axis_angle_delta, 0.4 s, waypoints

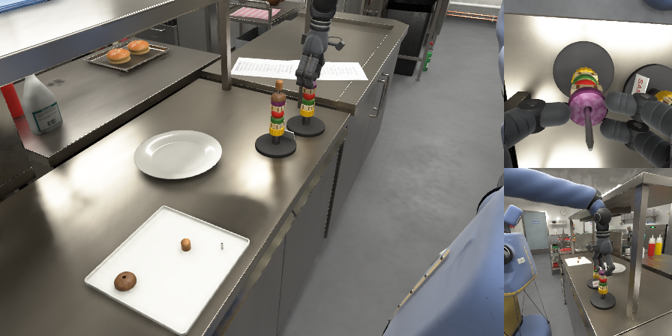R 785 -396 1037, 3 7 -100, -33 94 5, 31, tips 0 -29 158, 15 26 160, -15 24 159. Base. Camera 55 542 1552, 59 -55 -59, -68 -74 1

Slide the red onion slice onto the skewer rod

position: -0.1 0.0 -0.1; rotation: 0.64 -0.41 0.64 0.1; gripper: 3.0; thumb: 0.0 0.0 0.0; index: 0.0 0.0 0.0; middle: 0.0 0.0 0.0
base: 0.0 0.0 0.0
